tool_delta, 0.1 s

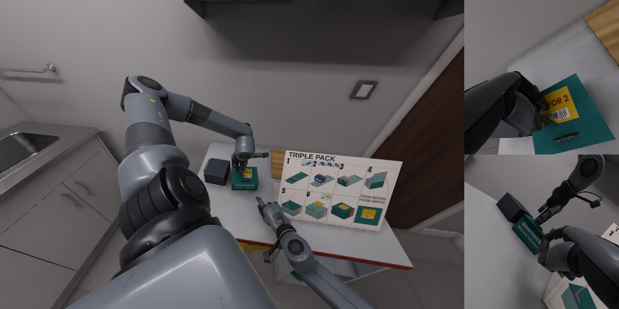R 141 622 315, -2 85 53, -29 -51 81, 0, tips 36 77 95, 29 110 120, 6 40 65, -13 37 59. L 42 580 506, -1 98 -17, 18 -17 -97, 10, tips 14 -33 123, 24 -55 124, 6 -63 123, -13 -42 59. Base. Head 57 43. Camera 672, 0 68 74, 100 0 0

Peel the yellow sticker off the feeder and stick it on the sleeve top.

R499500501500500500500t500500500i500500500m500500500r500500500 L501500503500500500533t504518500i502477497m500491501r500501505 B500500500
